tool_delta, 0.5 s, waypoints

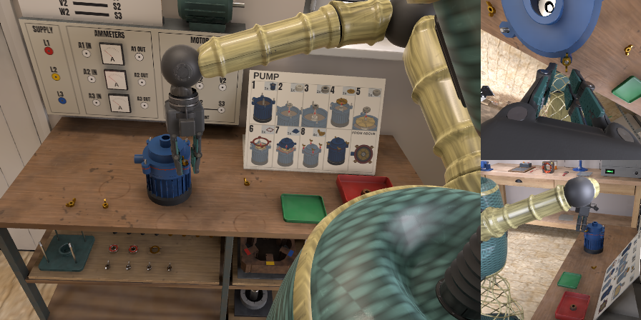R -89 527 651, 3 99 -13, 97 0 26, 26. Base. Camera 693, 5 62 79, 100 -7 0

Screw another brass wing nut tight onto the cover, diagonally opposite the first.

R501484467498500483500 B500500500
